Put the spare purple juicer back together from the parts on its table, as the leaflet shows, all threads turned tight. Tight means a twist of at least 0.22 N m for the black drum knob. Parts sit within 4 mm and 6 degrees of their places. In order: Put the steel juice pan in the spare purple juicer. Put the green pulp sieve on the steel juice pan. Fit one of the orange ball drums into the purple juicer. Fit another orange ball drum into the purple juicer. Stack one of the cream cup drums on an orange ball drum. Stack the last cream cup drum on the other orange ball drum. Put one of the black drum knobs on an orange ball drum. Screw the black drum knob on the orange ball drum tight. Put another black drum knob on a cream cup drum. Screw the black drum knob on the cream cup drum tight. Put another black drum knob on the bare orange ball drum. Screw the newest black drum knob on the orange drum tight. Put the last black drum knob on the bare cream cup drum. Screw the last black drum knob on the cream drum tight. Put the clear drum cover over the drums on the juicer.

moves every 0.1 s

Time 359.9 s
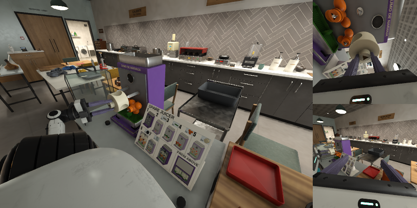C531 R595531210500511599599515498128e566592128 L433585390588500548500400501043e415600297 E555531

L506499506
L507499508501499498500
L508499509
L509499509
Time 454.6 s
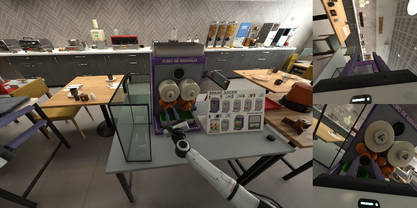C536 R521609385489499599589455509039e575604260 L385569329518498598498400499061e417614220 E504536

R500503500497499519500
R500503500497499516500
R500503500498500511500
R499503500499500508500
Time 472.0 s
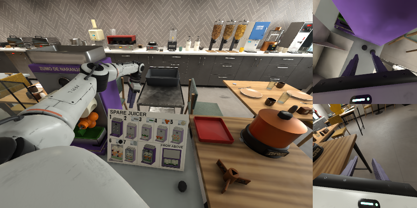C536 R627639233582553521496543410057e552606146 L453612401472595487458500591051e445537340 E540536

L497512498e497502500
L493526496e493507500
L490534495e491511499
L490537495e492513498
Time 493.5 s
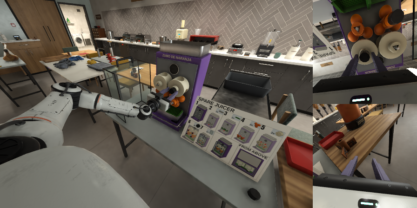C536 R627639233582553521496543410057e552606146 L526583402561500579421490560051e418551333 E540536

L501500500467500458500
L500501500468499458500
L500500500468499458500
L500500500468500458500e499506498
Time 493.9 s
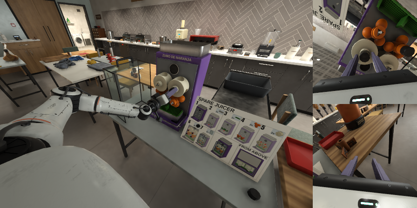C536 R627639233582553521496543410057e552606146 L526584402561501580445572541051e417555332 E540536

L500500500468500458500
L500500500468500457500
L500500500468500457500
L500500500468500458500e499506498
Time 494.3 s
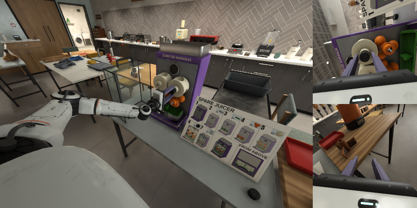C536 R627639233582553521496543410057e552606146 L526584402561500579496600503051e416559330 E540536

L500500500468500458500
L500500500468500459500
L500500500477500471500
L500500500491500488500
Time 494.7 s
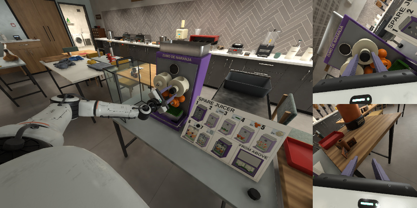C536 R627639233582553521496543410057e552606146 L526583402561500579552575460051e416561329 E540536

hold
L500500500500500500500
L500500500500500500478
hold
hold
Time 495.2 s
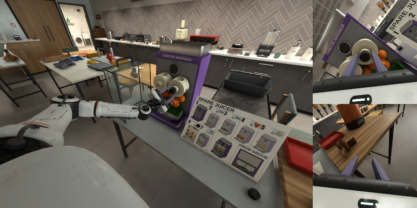C536 R627639233582553521496543410057e552606146 L526583402561500579556571457050e416562329 E540536

hold
L500500500500500501500
L500500500510500513500
L500500500523500530500
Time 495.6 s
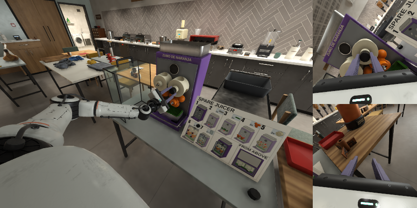C536 R627639233582553521496543410057e552606146 L526583402561500579550577462039e416561329 E540536

L500500500530500540500e502489504
L500500500532500542500
L500500500533500543500
L500500500533500543500
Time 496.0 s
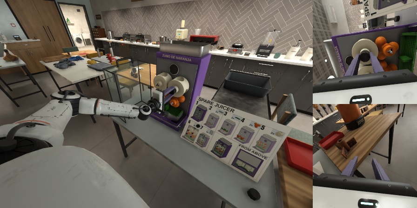C536 R627639233582553521496543410057e552606146 L526584402561500579492599506039e417558331 E540536

L500500500532500543500e503490504
L500500500532500543500
L500501500532500543500
L500501500532500543500
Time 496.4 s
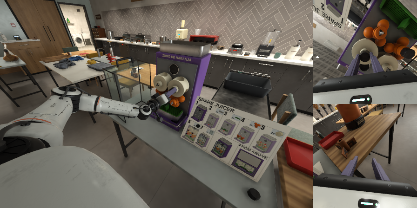C536 R627639233582553521496543410057e552606146 L526583402561500579437561548039e418554332 E540536

L500501500532500543500
L500501500532500543500e505490504
L500501500532500543500
L500501500532500543500
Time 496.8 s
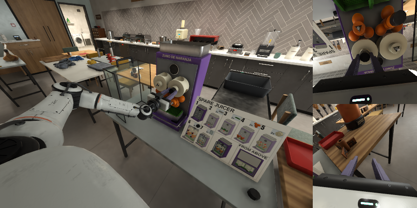C536 R627639233582553521496543410057e552606146 L526583402561500579421494561039e419551333 E540536

L500501500532499543500
L499501500532499543500
L499501500532500543500e505491503
L499501500533500543500
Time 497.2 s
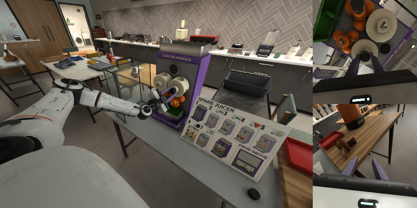C536 R627639233582553521496543410057e552606146 L526584402561500579456417534039e420548334 E540536

L499501500533500543500
L499500500532500542500e505489503
L499500500532500542500
L499500500532500542500
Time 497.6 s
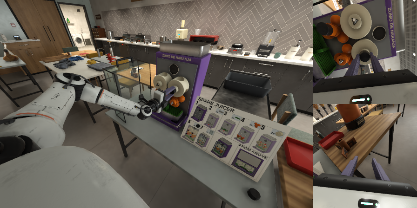C536 R627639233582553521496543410057e552606146 L526584402561500579517402487039e423543336 E540536

L499500501523500530500
L499500500510500513500
hold
hold
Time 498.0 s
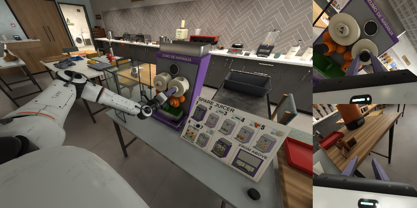C536 R627639233582553521496543410057e552606146 L526584402561500579543416467039e424542336 E540536

L499500500499500499513
hold
hold
hold
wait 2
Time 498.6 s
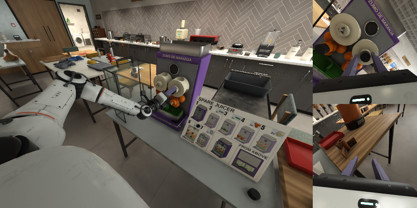C536 R627639233582553521496543410057e552606146 L526584402561500579542415468052e424542336 E540536

L501499500496500495500
L501499500484500479500
L500500500472500464500e498505499
L500500500468500458500
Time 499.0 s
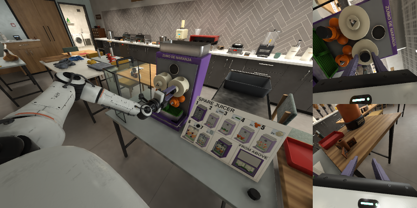C536 R627639233582553521496543410057e552606146 L526584402561501579515402489052e423543336 E540536

L501499500468500458500
L500500500468500458500
L499500500468500457500
L500500500468500457500
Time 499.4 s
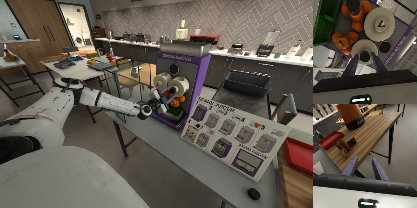C536 R627639233582553521496543410057e552606146 L526583402561500579454419535052e421548334 E540536

L500500500468500458500e497506498
L500500500468500458500
L500500500467500458500
L499501500467500458500
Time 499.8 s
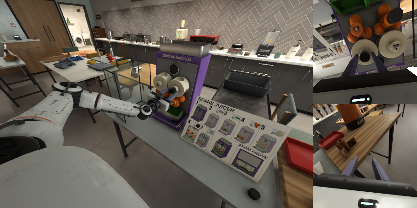C536 R627639233582553521496543410057e552606146 L526584402561501579421496561052e419551333 E540536

L500500500468500457500
L501500500468499457500e498506498
L501500500468500458500
L500499500468500458500
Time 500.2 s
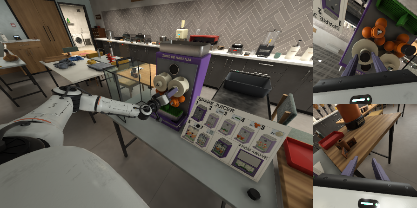C536 R627639233582553521496543410057e552606146 L526584402561500579443570544052e418555332 E540536

L499500500467500458500
L500500500468500458500e498506498
L500500500468500458500
L501500500468500457500
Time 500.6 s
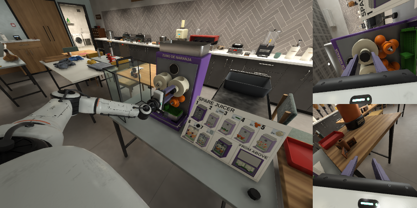C536 R627639233582553521496543410057e552606146 L526583403561500579493600505052e417557331 E540536

L500501499467500458500
L500500500467500458500e499507497
L500499500472499463500
L500500500484499479500
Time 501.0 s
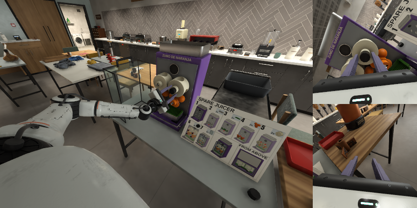C536 R627639233582553521496543410057e552606146 L526583402560500580553574460052e416561329 E540536

hold
hold
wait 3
L499500500
hold
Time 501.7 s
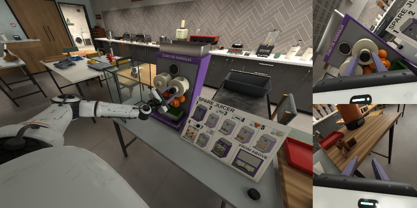C536 R627639233582553521496543410057e552606146 L526583402560500580554573459052e416562329 E540536

hold
L500500500500500500478
hold
hold
hold
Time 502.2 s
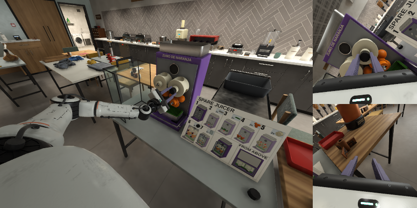C536 R627639233582553521496543410057e552606146 L526584402560500580554573458038e416562329 E540536

hold
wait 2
L500500500511500513500
L500500500525501532500
L500500500533500543500e501489504
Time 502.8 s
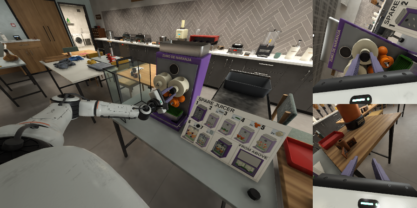C536 R627639233582553521496543410057e552606146 L526584402561500580542585468038e416561330 E540536

L500500500535500545500
L500500500535500546500
L500500500534500546500
L500500500534500546500e503490504
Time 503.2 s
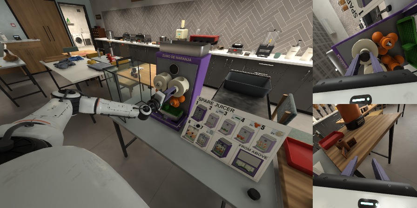C536 R627639233582553521496543410057e552606146 L526583402561500579468592524038e417557331 E540536

L500500500534500546500
L500500500534500546500
L500501500534500546500
L500501500535500546500e505490504
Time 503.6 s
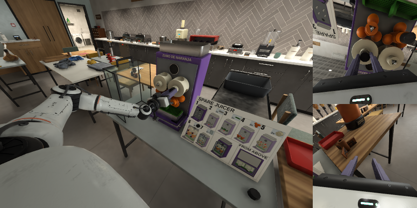C536 R627639233582553521496543410057e552606146 L526583402561500579424529559038e418553332 E540536

L500501500535500546500
L499501501535499546500
L499501501535499546500
L499501501535500546500e504490503
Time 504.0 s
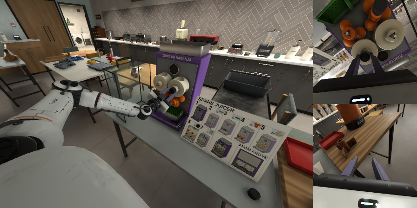C536 R627639233582553521496543410057e552606146 L526583402561500579430454554038e420549334 E540536

L499501501534500545500
L499500501534499545500
L499500501535499546500e505491503
L499500501535500546500
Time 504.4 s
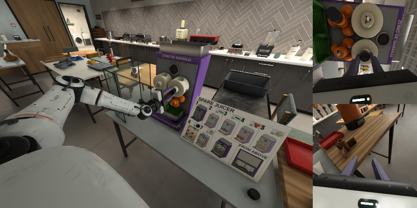C536 R627639233582553521496543410057e552606146 L526584402561500579491401507038e422545335 E540536

L499500501534500545500e506489503
L499500501524500532500
L499500501510500514500
hold
